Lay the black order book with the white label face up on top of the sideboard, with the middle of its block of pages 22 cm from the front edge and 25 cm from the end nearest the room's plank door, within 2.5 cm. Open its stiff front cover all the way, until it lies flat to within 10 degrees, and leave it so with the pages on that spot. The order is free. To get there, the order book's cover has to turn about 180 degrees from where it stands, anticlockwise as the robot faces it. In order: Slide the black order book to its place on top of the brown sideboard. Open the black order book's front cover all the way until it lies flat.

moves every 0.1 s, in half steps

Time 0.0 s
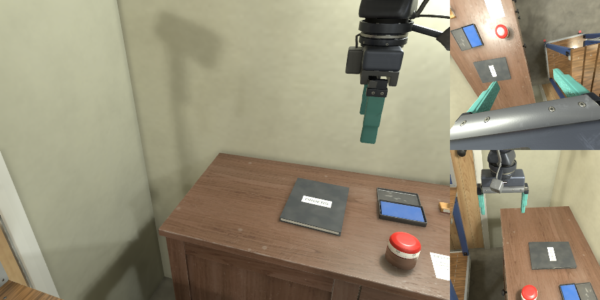C528 R556557368500600500465500406110e481455277

R500500500500500500460
R500508510500496500460
R502522528500488500460
R503542554500476500500
R504562577500464500460
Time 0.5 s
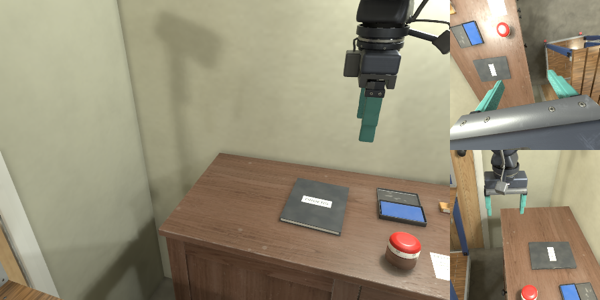C528 R556560371500600500470500405078e483456280

R503578594500454500460
R505590603500450500468
R505594608500448500500
R505598608500448500500
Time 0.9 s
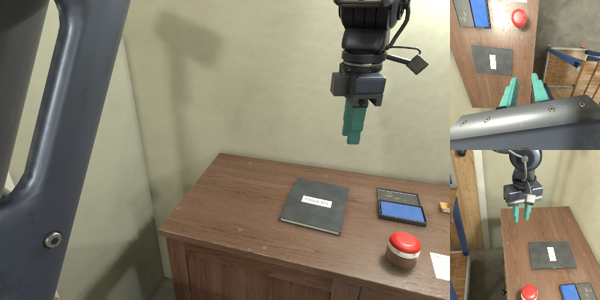C528 R556572386500600499494499400028e491463292

R505600608500446500500
R506602605502446499500
R505604603502446499500
R505606600502448499500
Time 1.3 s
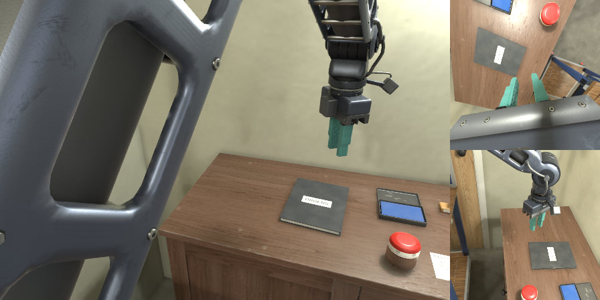C528 R557588402500600499523499403028e501473306

R504608596500448500500
R505612593500448500500
R503616587501446502500
R503620583503446501500
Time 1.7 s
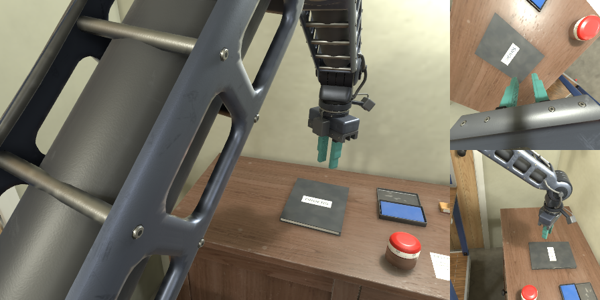C528 R558605417500600499549499413028e510487318

R502622571503448501500
R503624561502450499500
R503614544500456500500
R502596528500462500500
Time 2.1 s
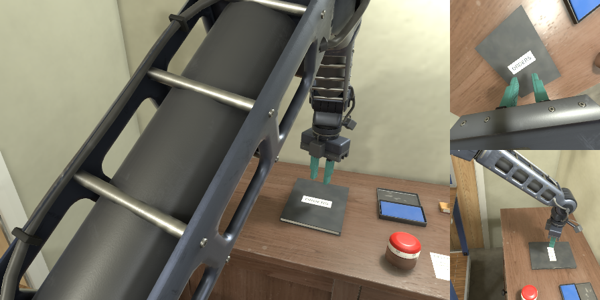C528 R559624427500600500571500429028e517501328

R500566514500474500500
R499538506
hold
hold
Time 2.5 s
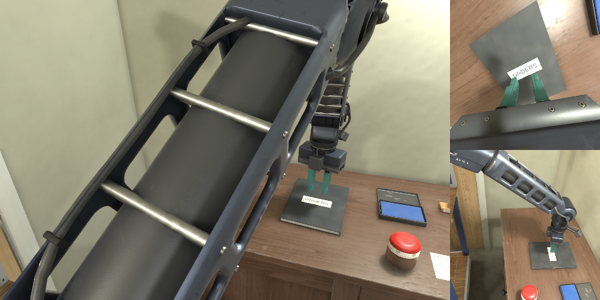C528 R559632429500600499578500438028e519506331

hold
R500500500
hold
R501508502502492499500
R502524503500478500500
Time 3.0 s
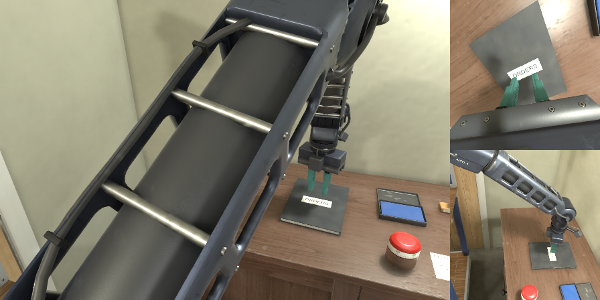C528 R559633429500600500579500439028e520507331

R502538503500464500500
R504546502500458500500
R503544501500464500500
R502538499500476500500
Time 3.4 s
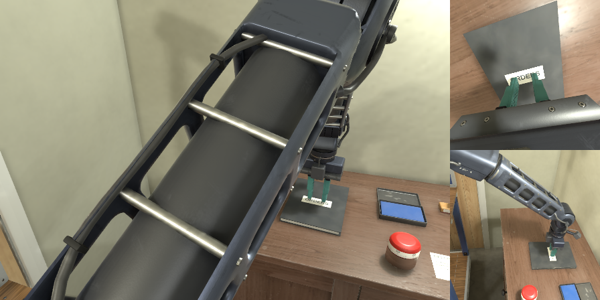C528 R559640429500600500590500456028e523511332

R500528500
R500520500
R495514503
R486514505
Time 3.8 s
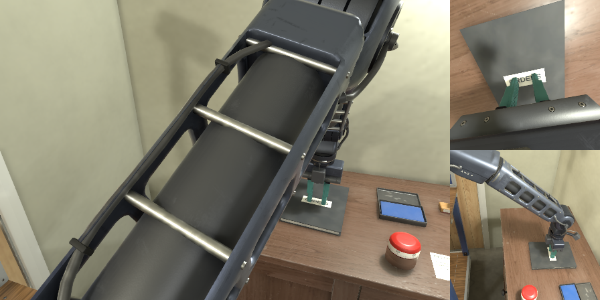C528 R559641429500600500591500459028e524512332

R471514510
R449514518
R428514522
R413514525
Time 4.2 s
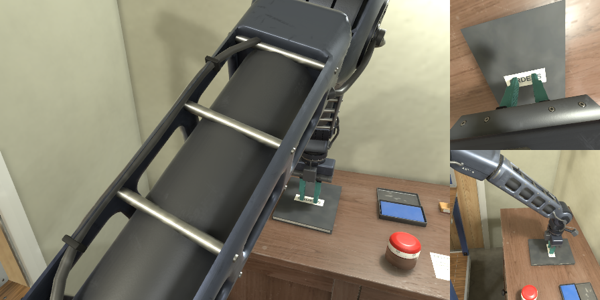C528 R553641432500600500591500459027e521512334

R405514528
R399514529
R401514528
R403514527
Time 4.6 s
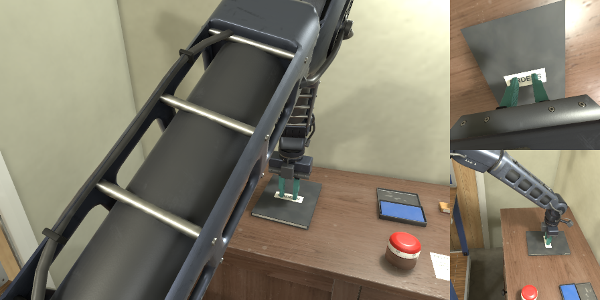C528 R539641436500600500591500459027e515510337

R416514523
R431514520
R451514514
hold
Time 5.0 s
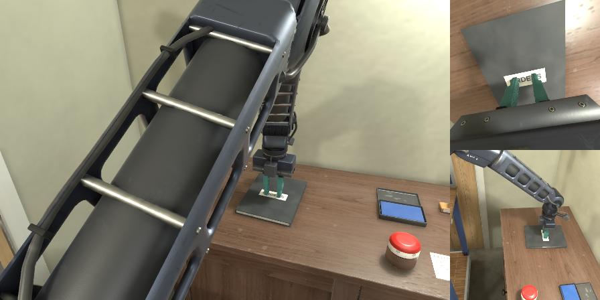C528 R529641439500600500591500459027e509509340

hold
hold
hold
R496502501
R500490500501500502500
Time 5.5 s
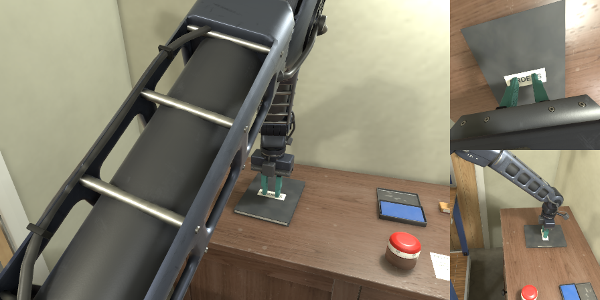C528 R528641439500600500591500459027e509509340

R508480497505500511500
R517468493510500522500
R530466487514502532500
R535470484516500538500
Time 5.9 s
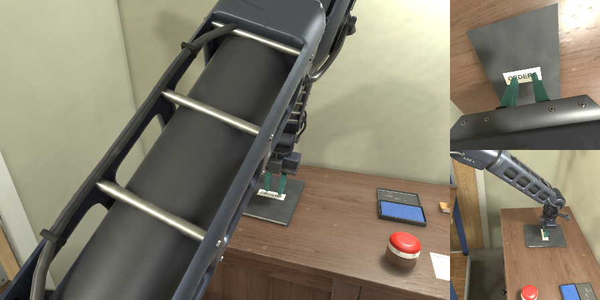C528 R531637438489599505591512459028e515508335

R543476481518500541500
R546482479519500543500
R549486479519500543500
R549488479519500543500
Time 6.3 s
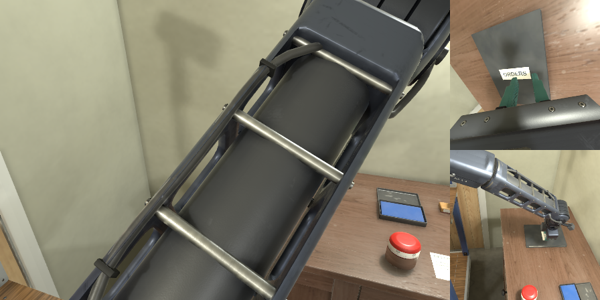C528 R538635435468594514585535461028e532512325

R549492479519502543500
R549496479519502543500
R544504480520502540500
R538510484517500537500
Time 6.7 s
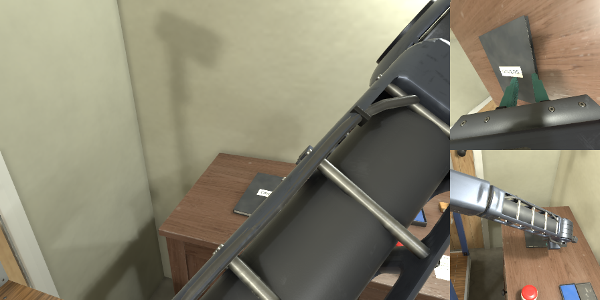C528 R545634432449583523575556465028e548521314

R525510488513500527500
hold
hold
hold
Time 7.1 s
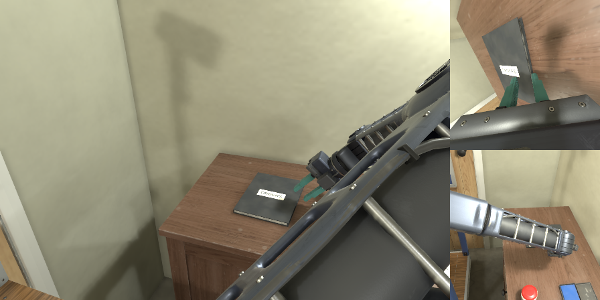C528 R547635431442577527570564468028e556529309

hold
R492512506
R486526507
R480532509
R481528508
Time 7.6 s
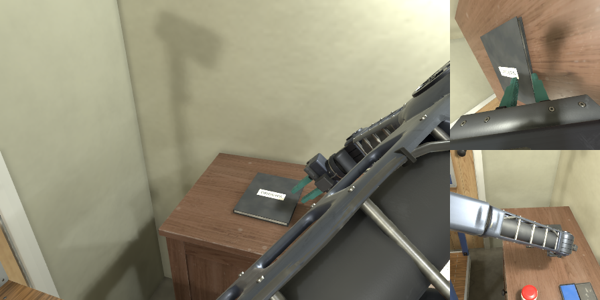C528 R546638432441576527570564468028e556530311

R483518507
R483510507
R487502506
R492494503
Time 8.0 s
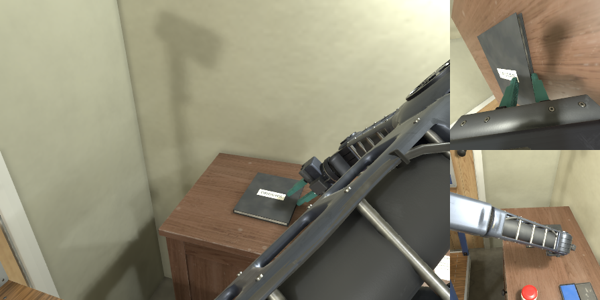C528 R543641433441577527570564468028e555531312

R497480502
R496466501
R492450503
R491440504
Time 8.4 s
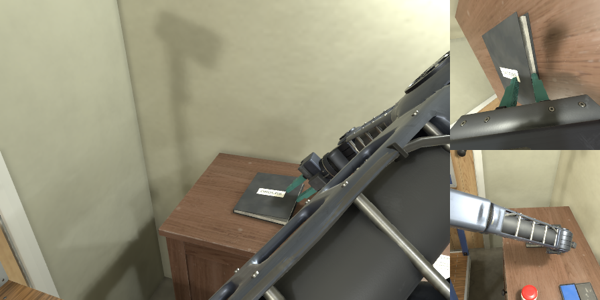C528 R542637433442577527570564468028e554529311

R491450504
R495468503
hold
hold
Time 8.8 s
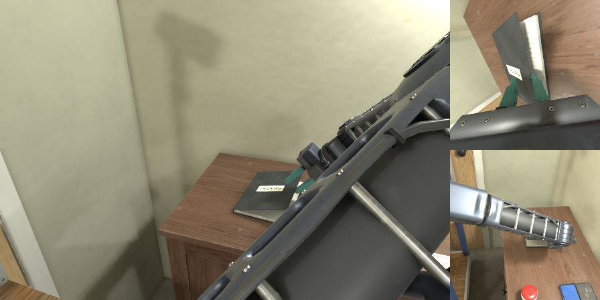C528 R541631434442577527570564468028e553525311

R500498500
hold
R498496501499498498500
R492480503497500492500
R483458507493500483500
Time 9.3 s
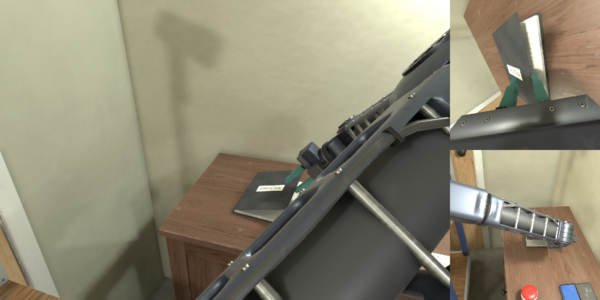C528 R541630434442577526570564468028e552524311

R467434515488500472500
R452418522483500463500
R435414529481500457500
R421418537480500456500
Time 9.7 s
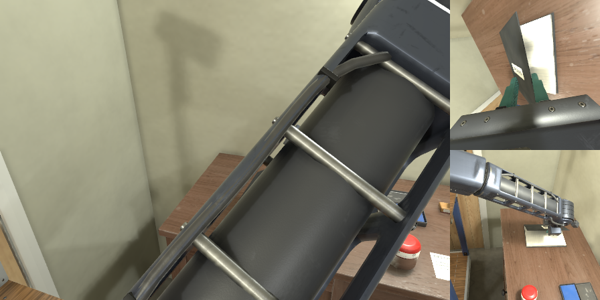C528 R535619437456587520580549464028e539510316

R409430540479500454500
R402442544478500452500
R402454544478500452500
R402466544479500451500
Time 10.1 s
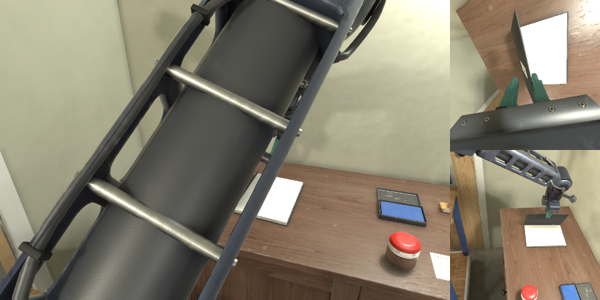C528 R521609443478597509588524460028e516498326

R404480543479500451500
R404494543479500451500
R405510542479500451500
R408524543479500451500
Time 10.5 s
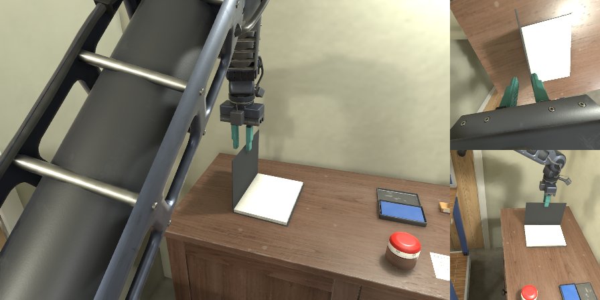C528 R506608450503600498591496459028e494496337

R408538543479500451500
R408552543479500451500
R410566539479500454500
R415576538479500454500
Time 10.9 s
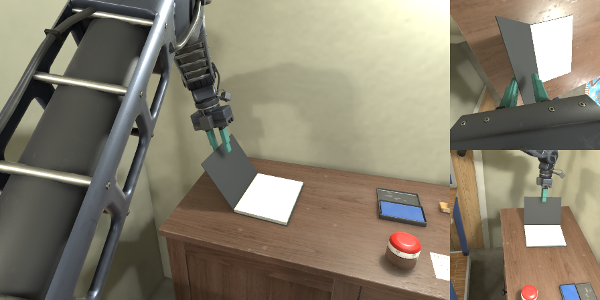C528 R492615456528595487587469461028e475505350

R426588533479500454500
R435594529480500453500
R450596522483500461500
R462592516487500470500
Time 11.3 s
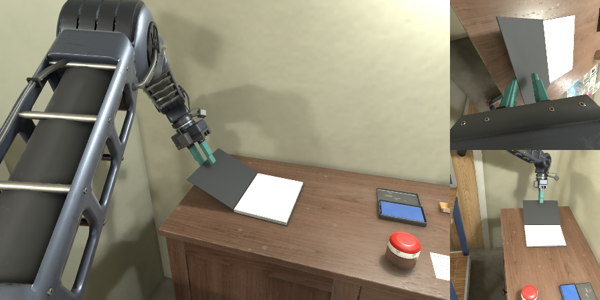C528 R482628461549584477576445465028e458522363

R477580508492500481500
R485564506
R483540507
R475516512
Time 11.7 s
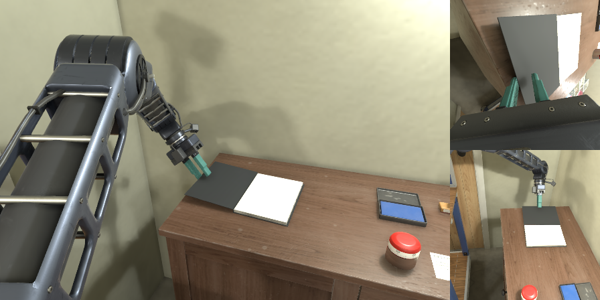C528 R479639462556579474571438467028e452533368

R470492513
R475476512
R484474508
R491482504
